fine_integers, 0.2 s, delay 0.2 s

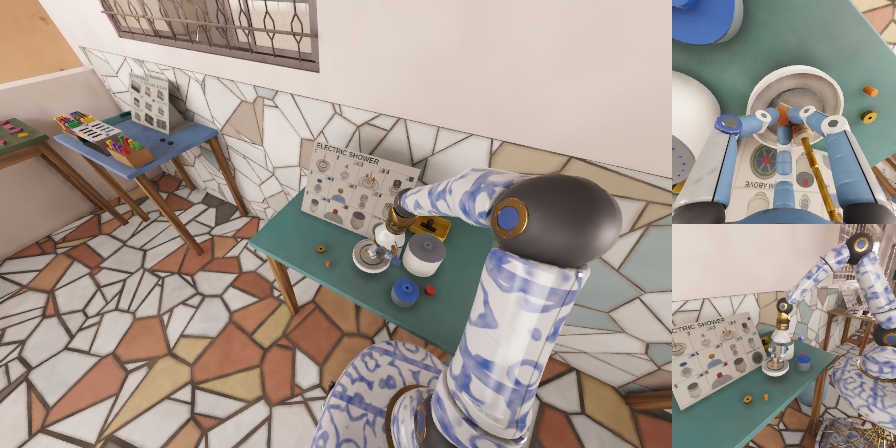R 463 179 902, 3 16 -99, 18 97 16, 12, tips 0 -15 146, 12 6 147, -11 7 146. Base. Camera 14 177 1528, 63 22 -75, 33 -94 0
46288,17901,90193,2810,31079,2584,1177,0,-1498,14612,1249,636,14663,-1075,668,14630,0,0,0

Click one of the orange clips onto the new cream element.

46307,17948,91993,2804,31080,2600,3490,0,-2794,14572,2110,1162,14620,-2049,1194,14587,-4,1,1
